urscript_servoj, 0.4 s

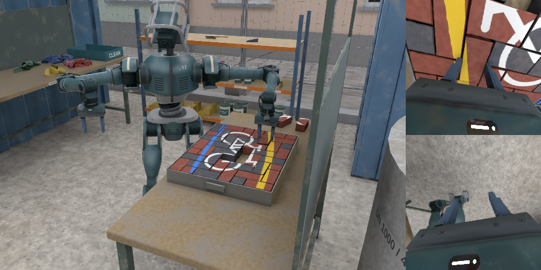R joints 83 73 -73 110 -88 101 37, 408 -360 170, -1 0 -100, 0 -100 0, 68. L joints 69 87 -77 107 -93 83 -9, 375 452 78, 1 0 -100, -50 -87 0, 52. Torso joints 355. Base. Camera 1922 -5 811, -91 9 -41, 10 100 0
servoj([1.4495, 1.2710, -1.2718, 1.9122, -1.5417, 1.7602, 0.6417]) # right
rq_move(98) # right
servoj([1.2114, 1.5122, -1.3363, 1.8683, -1.6293, 1.4483, -0.1626]) # left
rq_move(135) # left
set_torso([0.355])
set_base([0.000, 0.000, 0.0000])

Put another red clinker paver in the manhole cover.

servoj([1.2097, 1.5109, -1.3362, 1.8657, -1.6292, 1.4474, -0.1645]) # left
rq_move(101) # left
